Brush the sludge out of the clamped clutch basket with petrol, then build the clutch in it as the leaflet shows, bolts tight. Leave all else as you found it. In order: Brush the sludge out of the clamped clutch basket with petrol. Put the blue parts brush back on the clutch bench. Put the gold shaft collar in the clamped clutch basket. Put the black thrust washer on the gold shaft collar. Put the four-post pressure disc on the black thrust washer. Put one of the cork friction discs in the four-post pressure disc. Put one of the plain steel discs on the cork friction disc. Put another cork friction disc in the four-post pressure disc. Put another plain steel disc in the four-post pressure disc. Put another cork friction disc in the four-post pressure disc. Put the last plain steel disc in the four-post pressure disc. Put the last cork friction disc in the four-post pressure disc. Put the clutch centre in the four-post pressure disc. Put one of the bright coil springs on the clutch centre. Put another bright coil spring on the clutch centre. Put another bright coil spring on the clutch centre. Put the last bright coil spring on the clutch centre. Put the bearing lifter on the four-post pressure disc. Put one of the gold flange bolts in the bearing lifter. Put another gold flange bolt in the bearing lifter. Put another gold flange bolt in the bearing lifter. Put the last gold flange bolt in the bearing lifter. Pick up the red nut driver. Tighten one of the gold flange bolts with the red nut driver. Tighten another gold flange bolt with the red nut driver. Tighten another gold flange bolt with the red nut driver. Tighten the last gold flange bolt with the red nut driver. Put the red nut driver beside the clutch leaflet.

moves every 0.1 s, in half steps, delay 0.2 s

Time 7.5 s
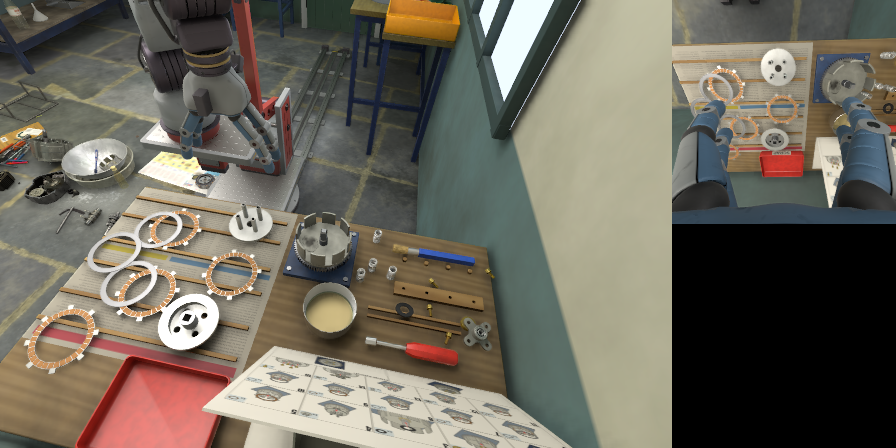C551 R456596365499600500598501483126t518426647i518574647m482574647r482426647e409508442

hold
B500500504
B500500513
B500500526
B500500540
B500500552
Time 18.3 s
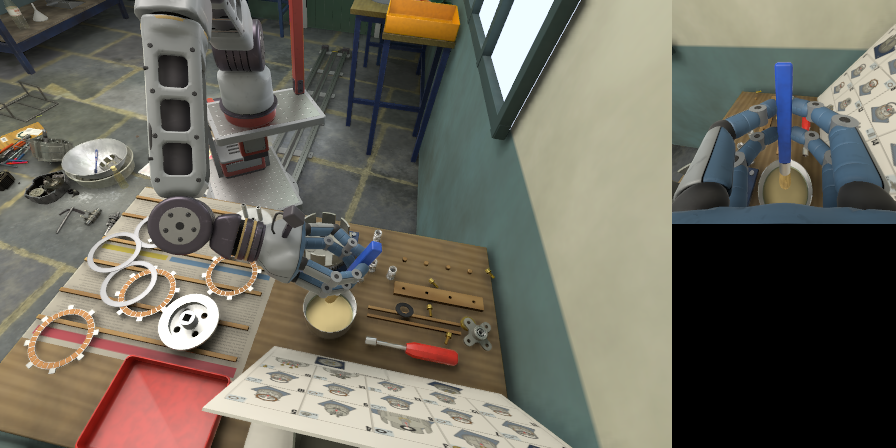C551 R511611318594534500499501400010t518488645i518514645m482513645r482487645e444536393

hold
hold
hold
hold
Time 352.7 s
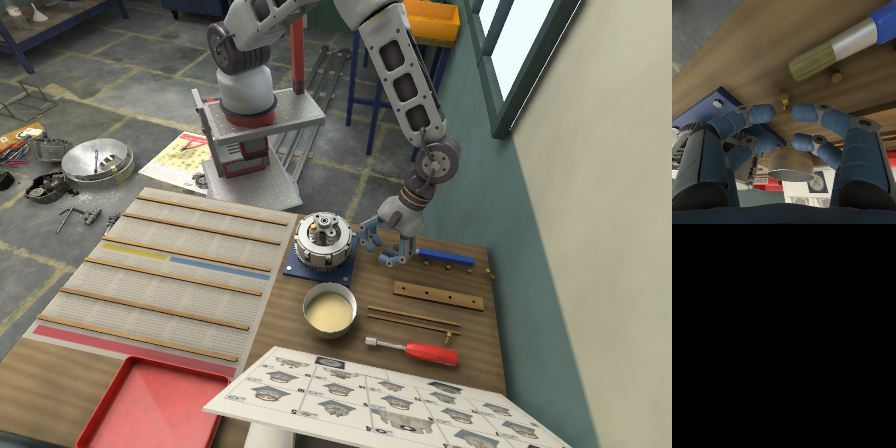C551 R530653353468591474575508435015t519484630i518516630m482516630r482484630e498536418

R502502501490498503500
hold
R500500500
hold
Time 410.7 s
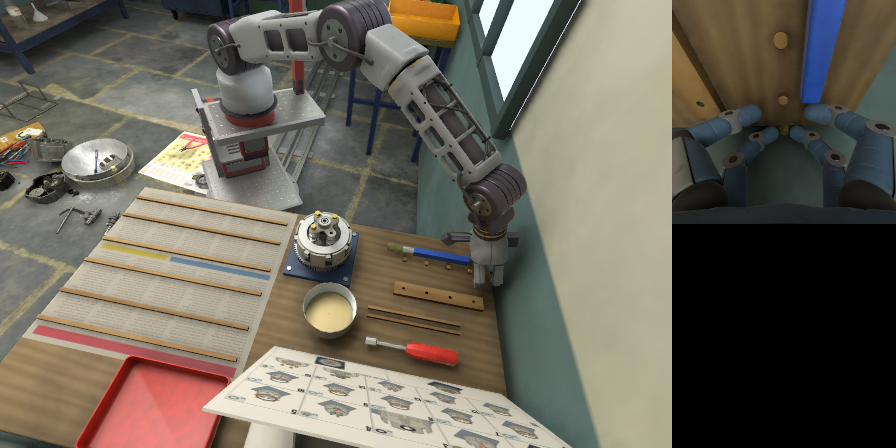C551 R591658346531595494518500598042t518470631i518528630m482515647r482485646e509562409

R500502500
hold
Rm500500501
Rm500501501
hold
hold
R500504500
R500506500
Rm500502501
hold
Rm500501501
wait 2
R500504500
R502502499
hold
R500502500
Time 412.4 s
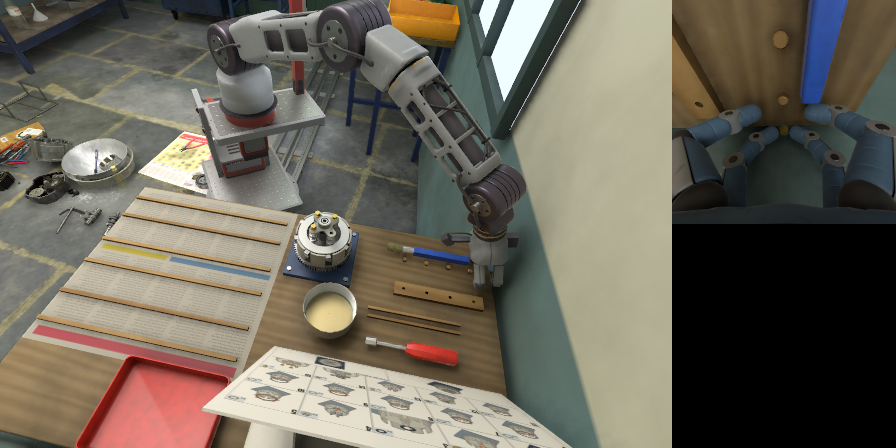C551 R591658346531595494518500598042t518470631i518528630m482514647r482485646e509562409

hold
hold
hold
R502504499
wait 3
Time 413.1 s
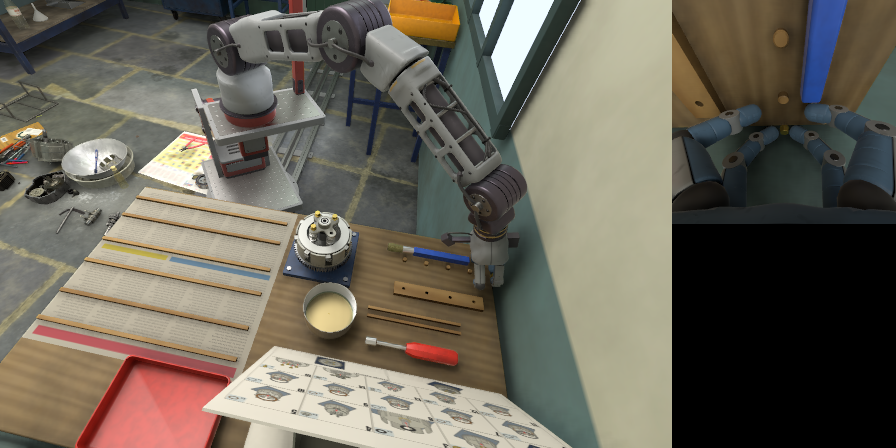C551 R591658346531595494518500598042t518470631i518528630m482514647r482485646e509562409

Rr500500501
Rm500501500
Rr500501501
R500500500
hold
Rr500501499
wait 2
Rm500494499r500505499
Rm500491498r500507499
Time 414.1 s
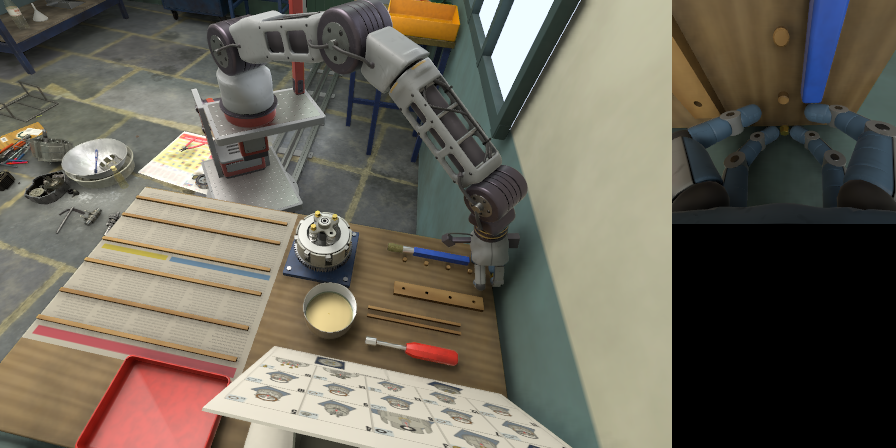C551 R591658346531595494518500598042t518470631i518528630m482515647r482486647e509563409

Rm500490498r500509499
Rm500490498
hold
Rm500491497
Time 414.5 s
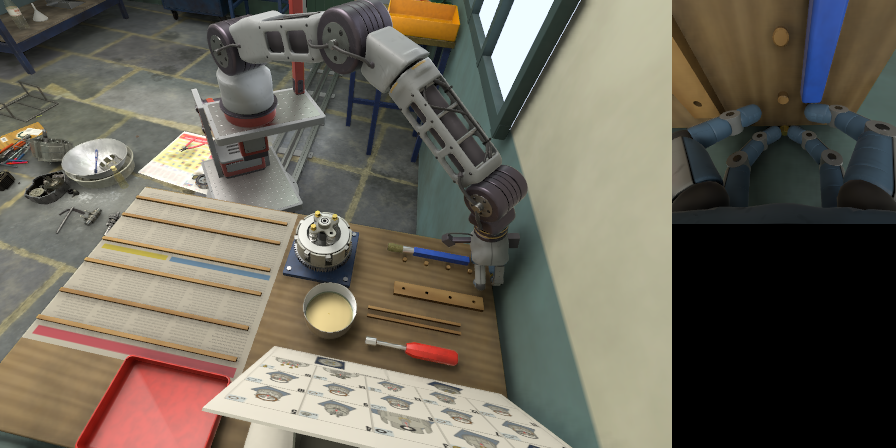C551 R591658346531595494518500598042t518470631i518528630m482511647r482489647e509563409

Rm500492496r500507497
Rm500495496r500506496
Rm500498497r500504497
hold
hold
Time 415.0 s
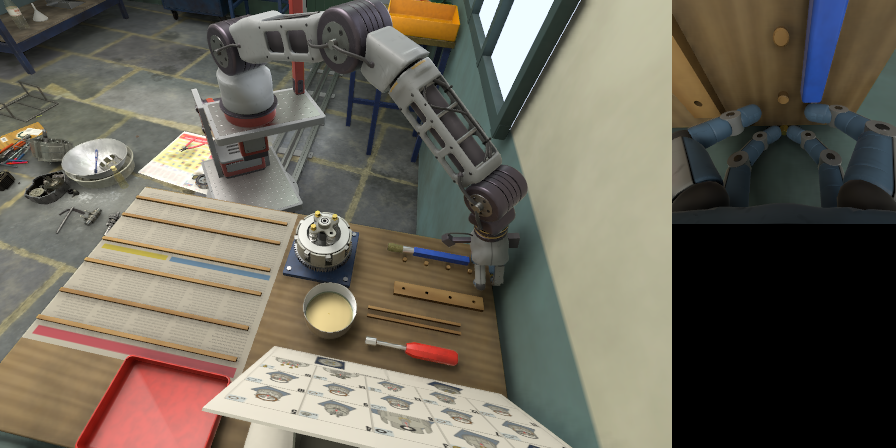C551 R591658346531595494518500598042t518470631i518528630m482511647r482489647e509562409

R500498500m500500501r500500501
R498494501
R498488501m500499502
R500484500m500497501
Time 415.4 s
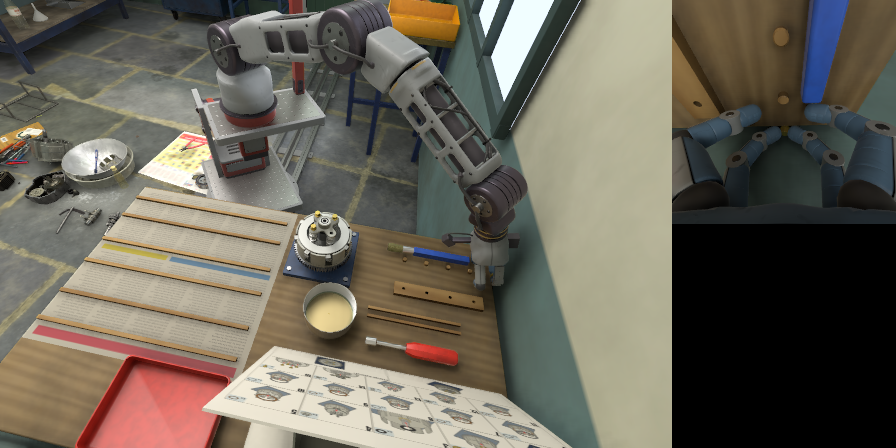C551 R591658346531595494518500598042t518470631i518528630m482512646r482489646e509563409

R500482500m500498500r500501499
R498482501m500500499r500500499
R496486501
R494492500
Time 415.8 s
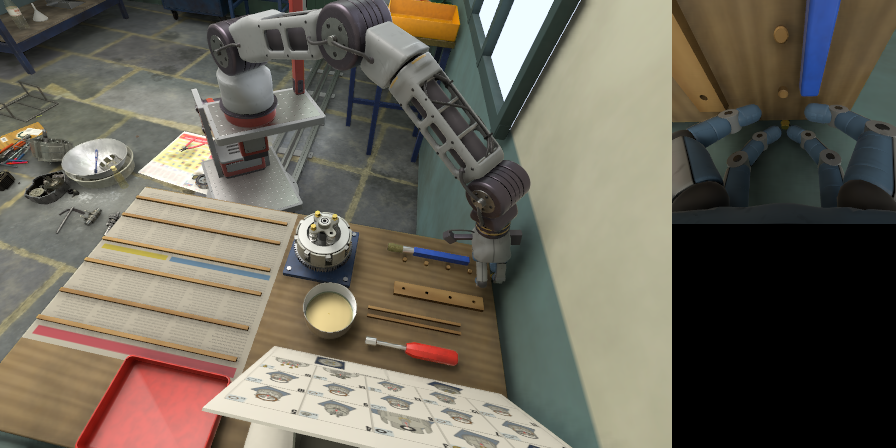C551 R591656346531595494518500598042t518470631i518528630m482511648r482489647e509561410

R485496500
R477498500
R473498500
R475500499
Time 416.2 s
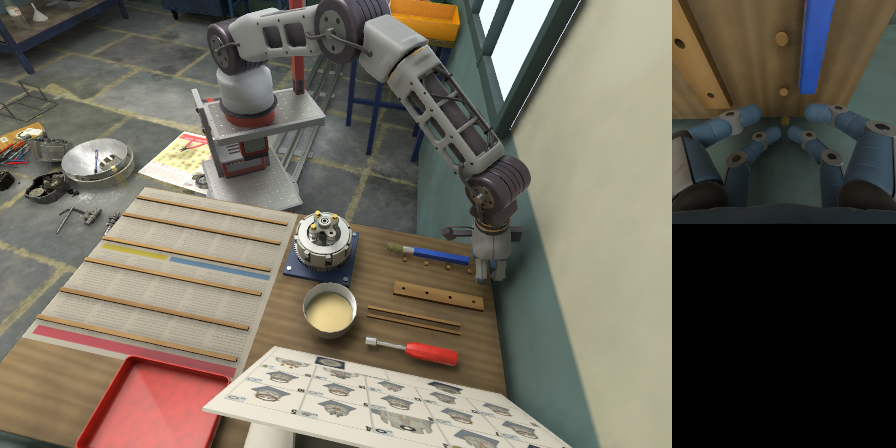C551 R590653346531595494518500598042t518470631i518528630m482511647r482489646e508558410

R481500499
R487502500
R494502500
hold
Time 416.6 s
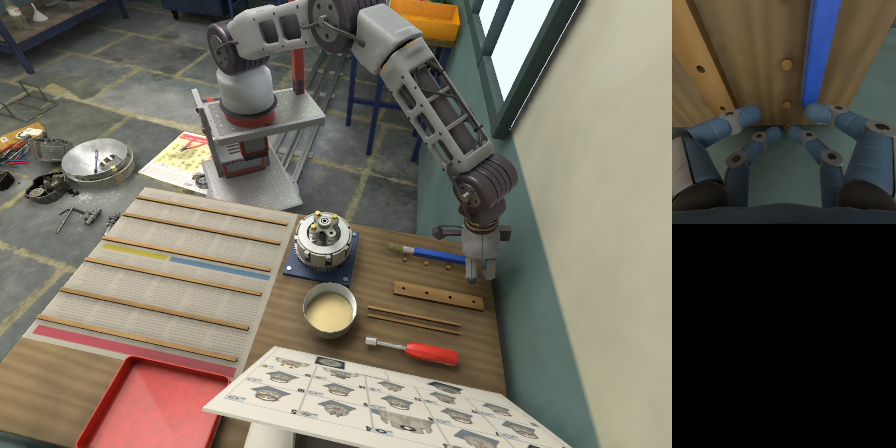C551 R584653346531595494518500598042t518470631i518528630m482511647r482489646e505554410

hold
Rm500503500r500497500
hold
hold
hold
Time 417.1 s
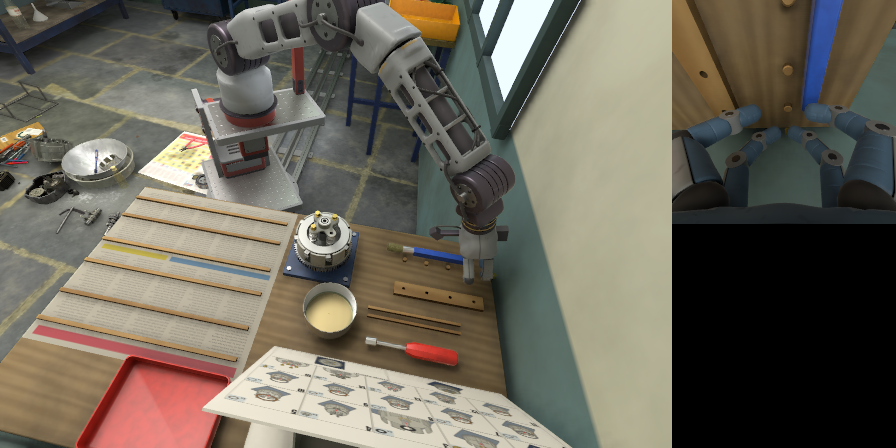C551 R583653346531595494518500598042t518470631i518528630m482512647r482488646e505553410

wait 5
R513502500
R523504501
R525506501
R523506500
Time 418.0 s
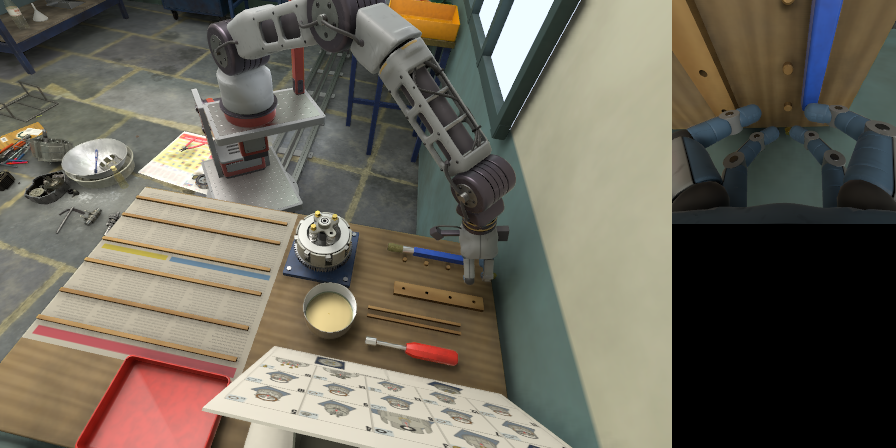C551 R584653346531595494518500598042t518470631i518528630m482514647r482486646e505554410

R517508501
R509512502
R504512501
R504512501
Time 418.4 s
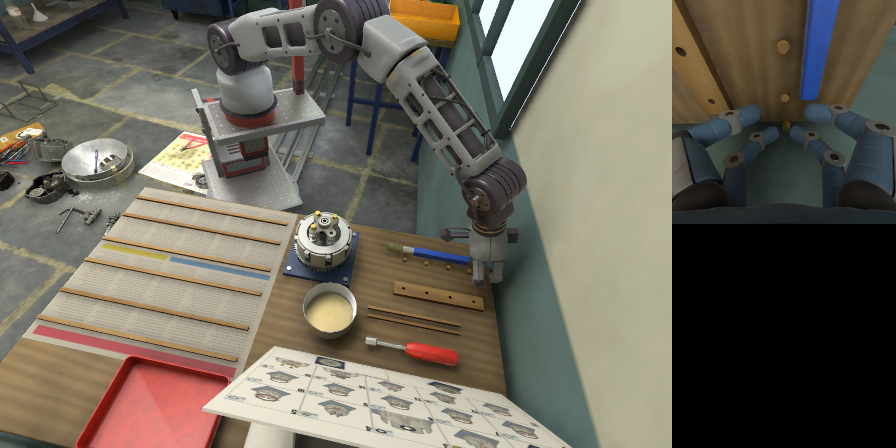C551 R589655346531595494518500598042t518470631i518528630m482514647r482486646e508559410

hold
R502504499
hold
hold
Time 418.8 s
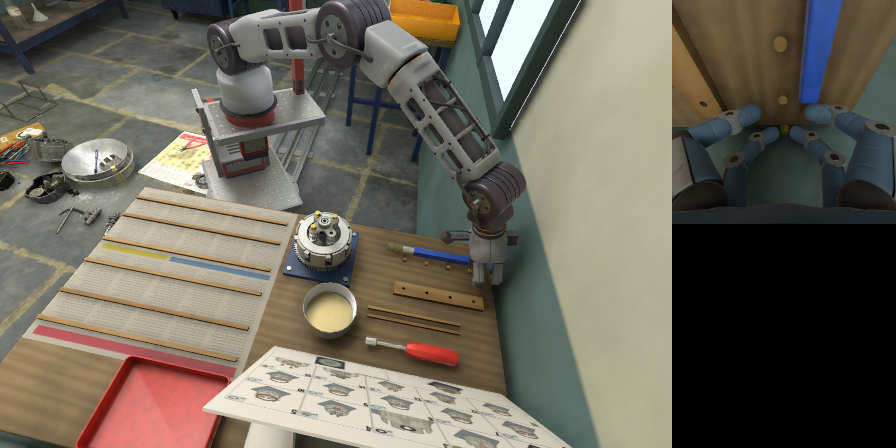C551 R590657346531595494518500598042t518470631i518528630m482514647r482486646e508560410

hold
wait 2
R502500499
R504502499
R504504501
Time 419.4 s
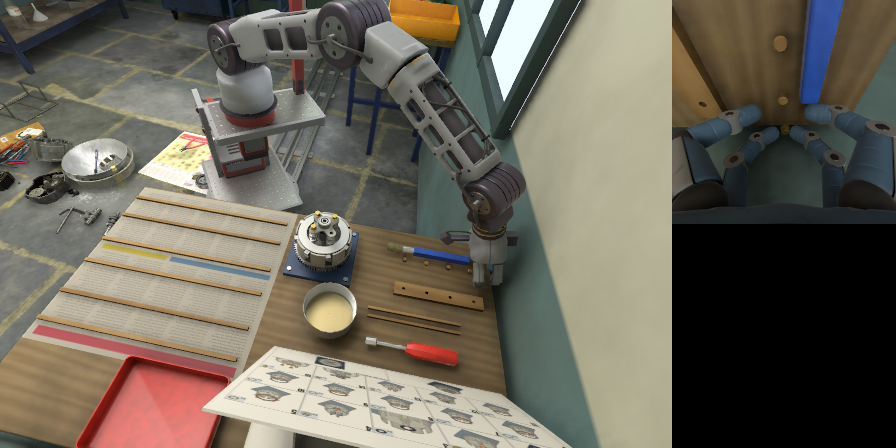C551 R590657346531595494518500598042t518470631i518528630m482514647r482486646e509561410

R504504501
hold
R502504499
R502504499
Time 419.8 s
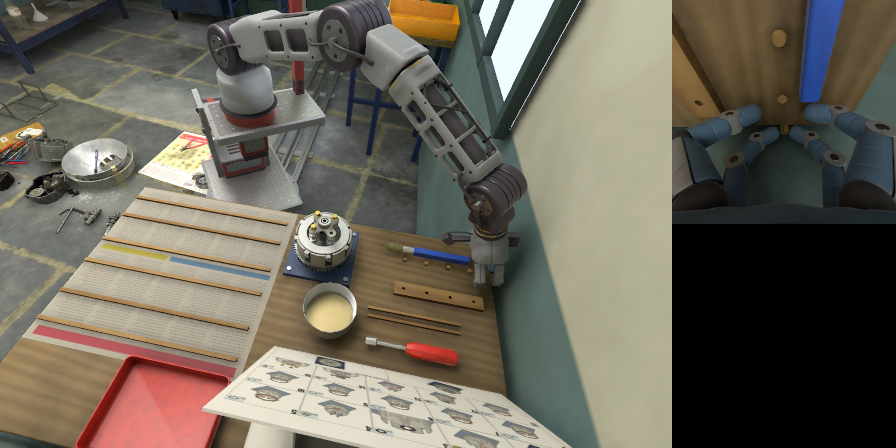C551 R591658346531595494518500598042t518470631i518528630m482514647r482486646e509562409

R502506499
R500502500
hold
Rm500501500r500499501
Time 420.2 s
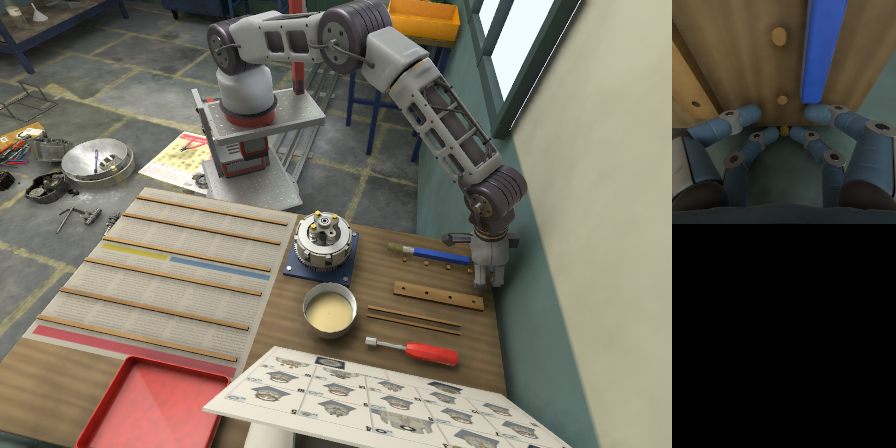C551 R591659346531595494518500598042t518470631i518528630m482514647r482486646e509563409

Rm500502499
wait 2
Rm500493501r500507500
Rm500493501r500508500
hold
Rm500493500r500510498
Rm500491499r500511497
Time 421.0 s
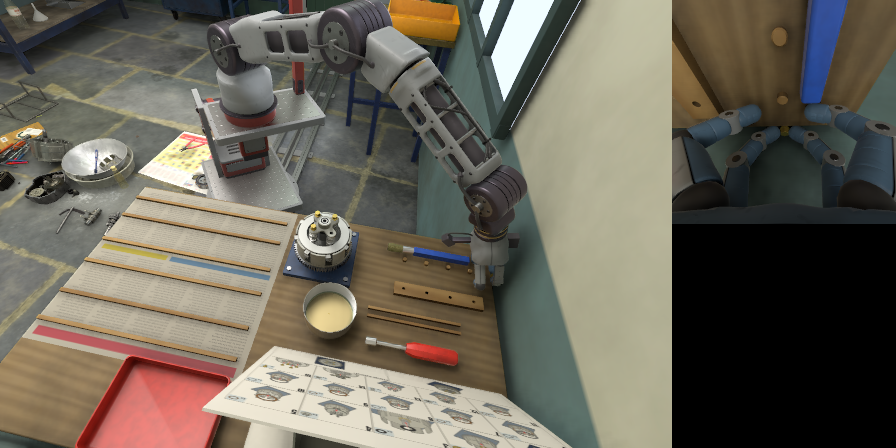C551 R591659346531595494518500598042t518470631i518528630m482512647r482488648e509562409

Rm500490498r500511495
Rm500488495r500508496
Rm500491496r500506497
hold
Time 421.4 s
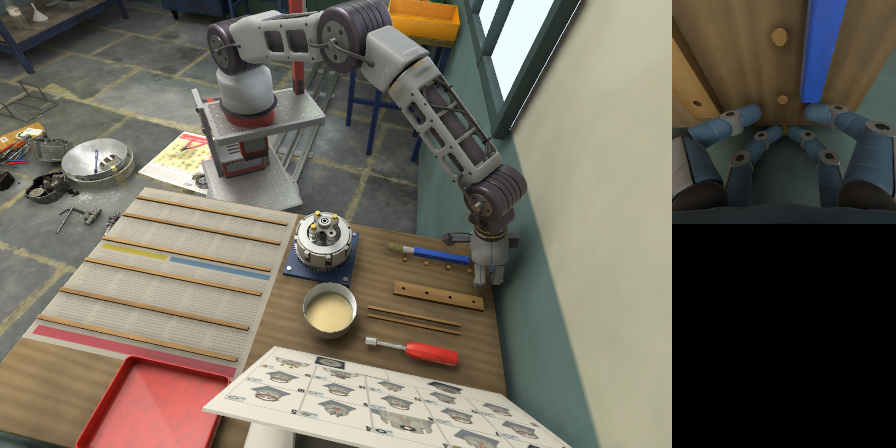C551 R591658346531595494518500598042t518470631i518528630m482511649r482490648e509562409

hold
R500500500
R500496500
R500492500
R500490500m500499498r500502498
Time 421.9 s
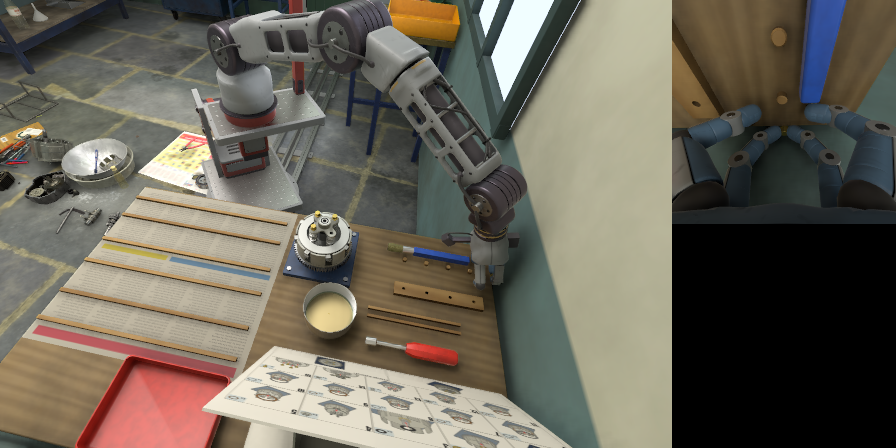C551 R591658346531595494518500598042t518470631i518528630m482511648r482489648e509562409

Rr500503497
R500498500m500500498
Rm500498497r500506496
Rm500495497r500507497
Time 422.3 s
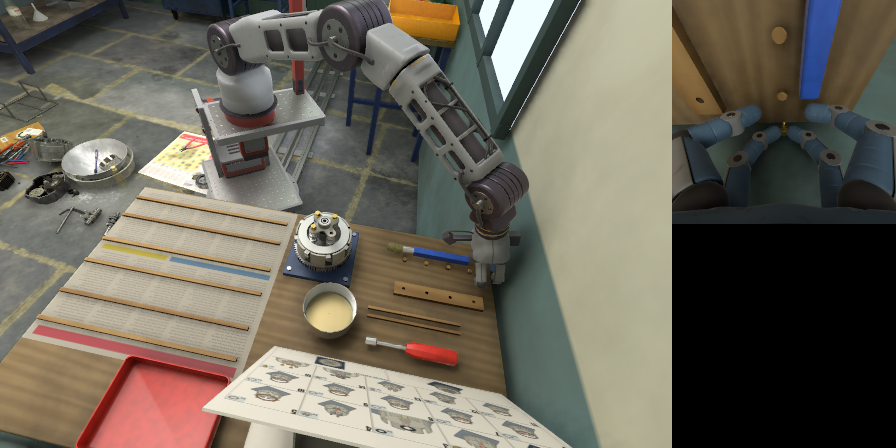C551 R591657346531595494518500598042t518470631i518528630m482511647r482488647e509561410

Rm500493497r500507498
R500496500
R500490500
R500486500
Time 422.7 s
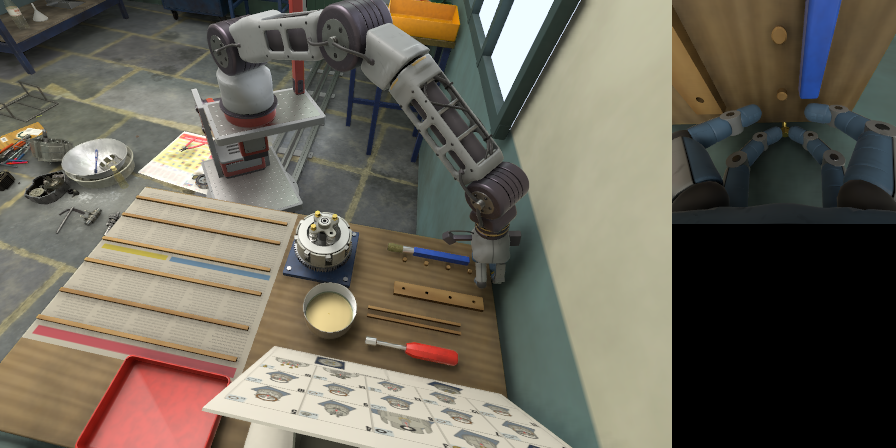C551 R591657346531595494518500598042t518470631i518528630m482512646r482490646e509561410

R500486500
R500486500
R498488501
R496492499
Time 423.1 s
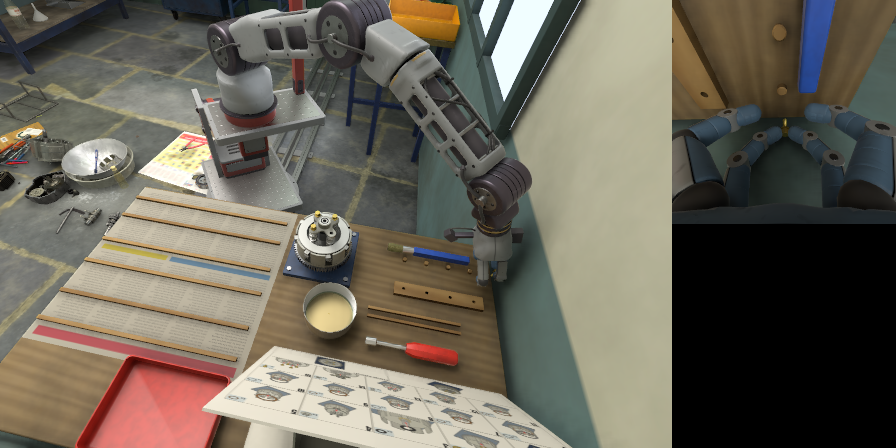C551 R591655346531595494518500598042t518470631i518528630m482512646r482490646e509560410

R491496498
R482498497
R475498493
R467500489
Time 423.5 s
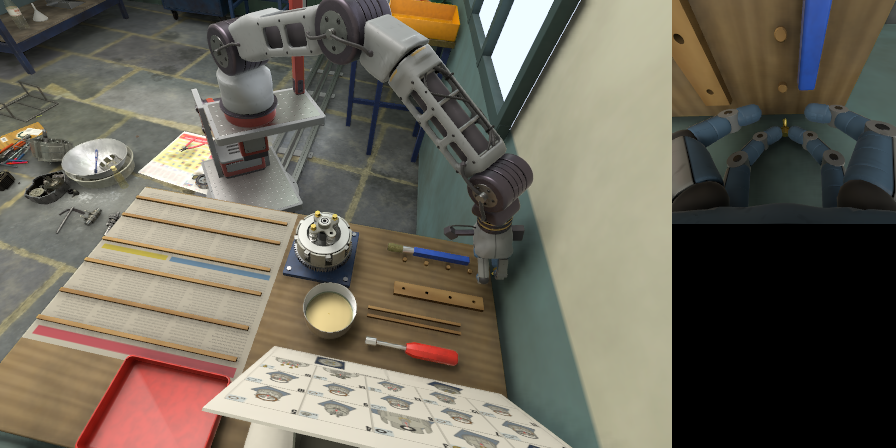C551 R590653346531595494518500598042t518470631i518528630m482512646r482490646e508558410

R464500485
R466500483
R468502484
R478502488
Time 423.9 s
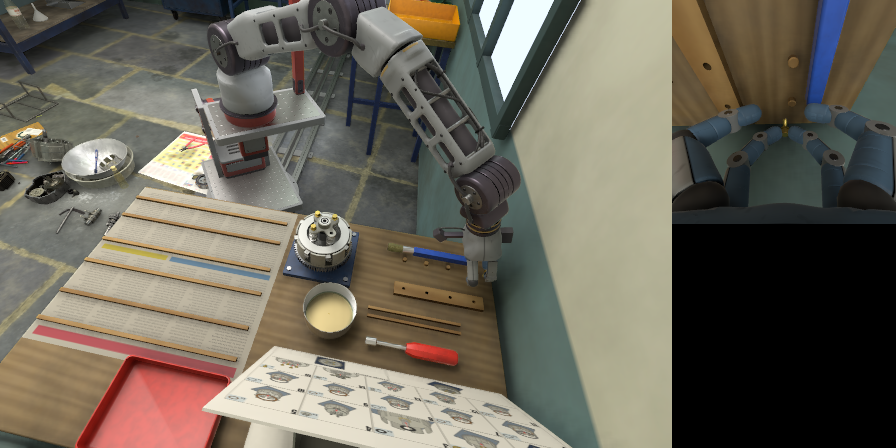C551 R584652344531595494518500598042t518470631i518528630m482512646r482490646e505555409

R485498492
R493500496
hold
hold
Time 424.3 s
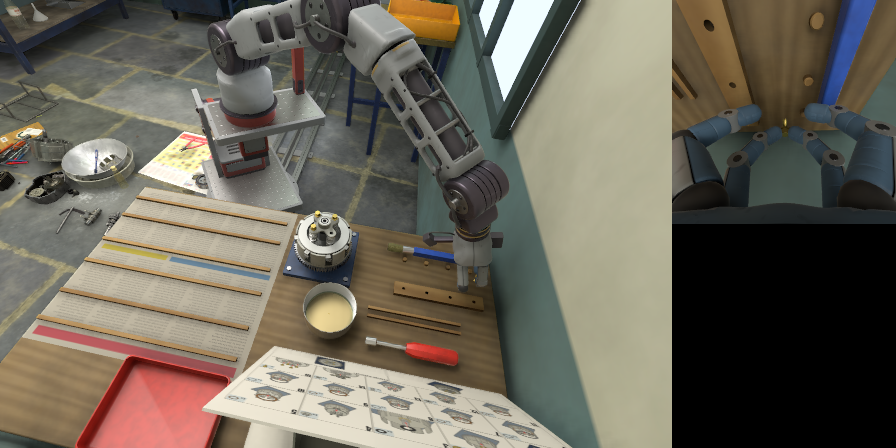C551 R579653341531595494517500598042t518470631i518528630m482512646r482490646e502553407

hold
R496492501507518502500
R492484500516536504500
R482476501521552506500
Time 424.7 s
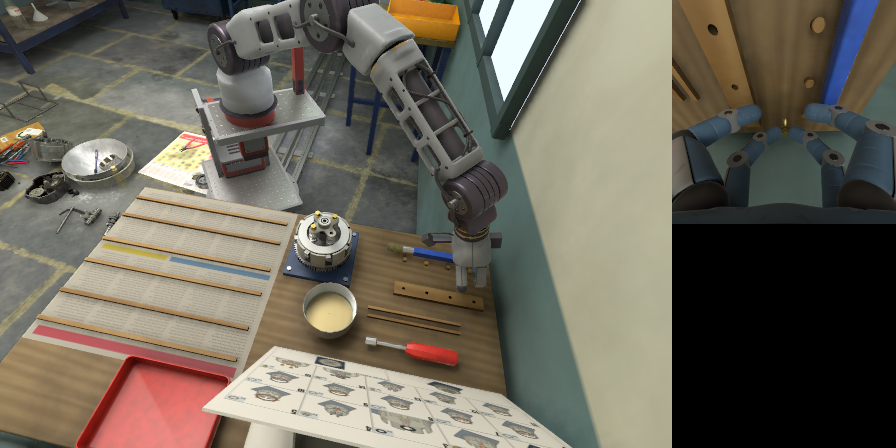C551 R578652341531595494519500598042t518470631i518528630m482512646r482490646e502553407

R471474502525564507500
R465468502525570507500
R457472502524572510500
R453470503524574512500
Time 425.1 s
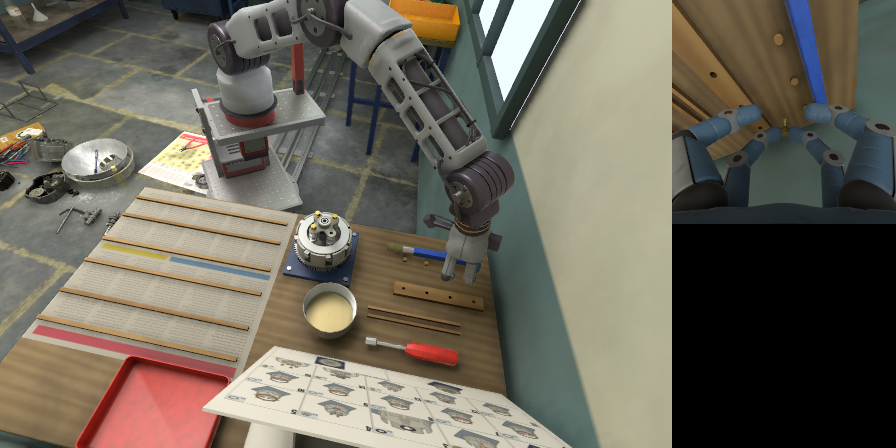C551 R574648341526597498552488585042t518470631i518528630m482512646r482490646e500551408

R449470503522574512500
R447472503520572513500
R445470506520572513500
R443474504519574513500
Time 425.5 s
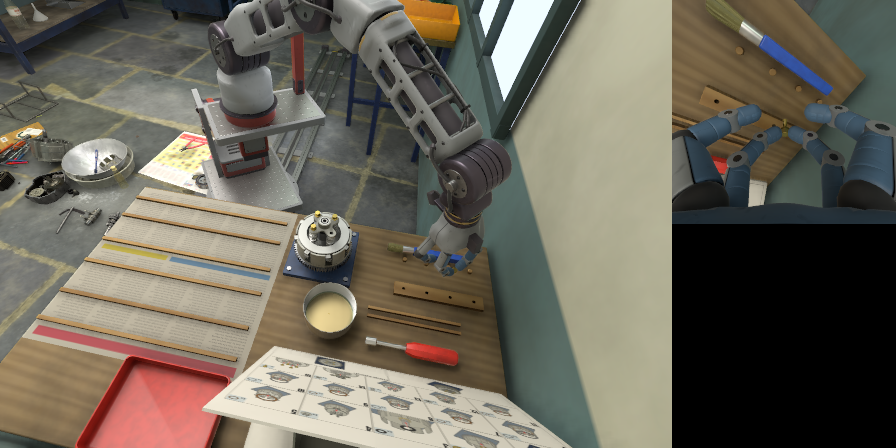C551 R564642342518598502589483542042t518470631i518528630m482512646r482490646e496546408

R442474502517574516500
R443474504515574516500
R441474505513574517500
R441474505512574519500
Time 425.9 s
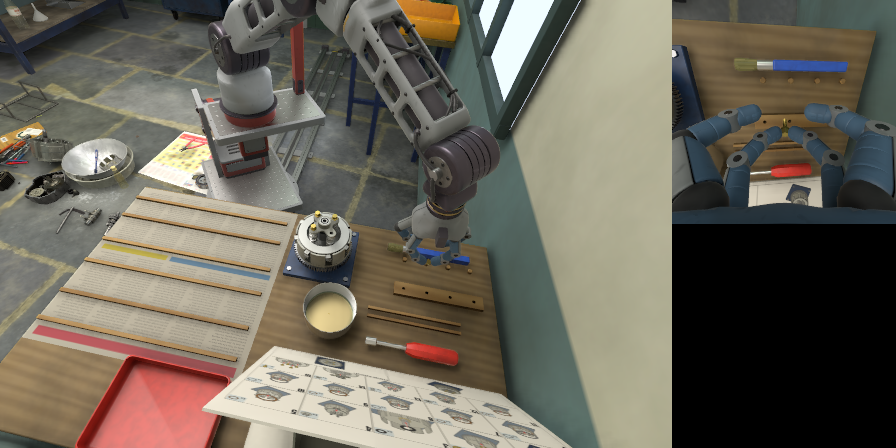C551 R550635343510599509598492480042t518470631i518528630m482512646r482490646e491540408

R441476505512574519500
R441478505510574520500
R440478503508572521500
R443480504507572523500
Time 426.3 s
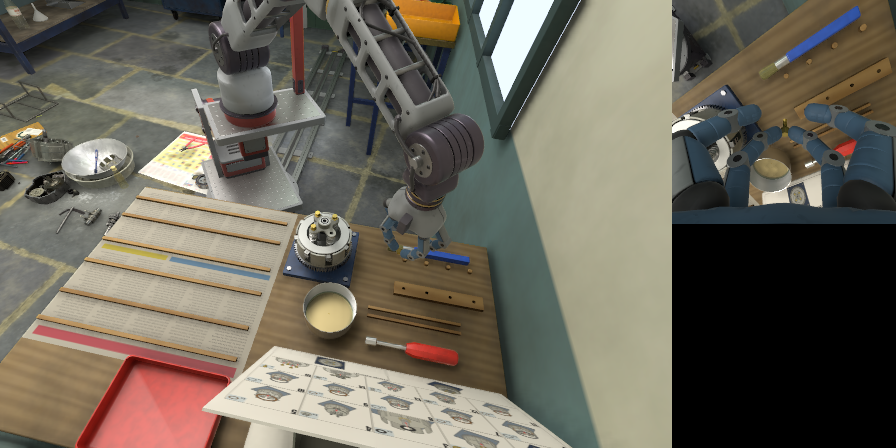C551 R538630345503599513577506436042t518470631i518528630m482512646r482490646e486535409

R443480504505574524500
R443482504503574524500
R445484504503572524500
R449486503502572527500
